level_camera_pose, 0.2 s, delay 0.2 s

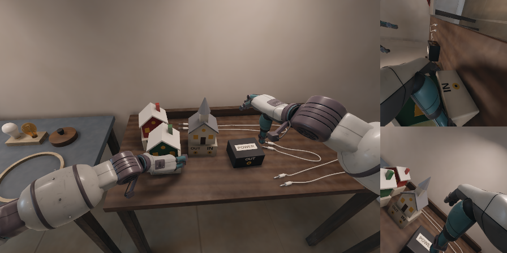R 229 414 515, -4 91 41, -32 -40 86, 119, tips 21 -14 152, 30 130 154, 6 130 154. L -106 637 518, -6 66 74, -100 0 -8, 119, tips 20 25 145, 30 -135 148, 6 -132 150. Base. Camera 701, 0 64 76, 100 0 0
R557604379496591541468460586119t500500500i500500500m500500500 L474659380494566574400500492119t500500500i500500500m500500500 B500500500

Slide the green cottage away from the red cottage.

R557603379 L472660379494567574400500492119t503476507i499521506m500506502
